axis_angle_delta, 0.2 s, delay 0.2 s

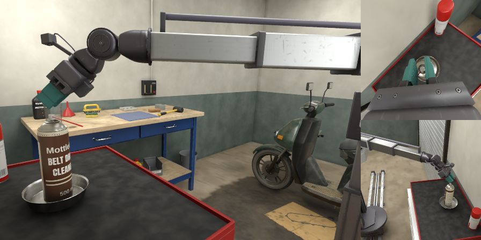R 817 -604 269, 58 -44 -69, -61 -79 0, 19. Camera 943 -9 339, -66 -72 -21, -74 67 3

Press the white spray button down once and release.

position: 0.3 -0.1 -0.3; rotation: 0.59 0.72 -0.36 1.5; gripper: 0.1
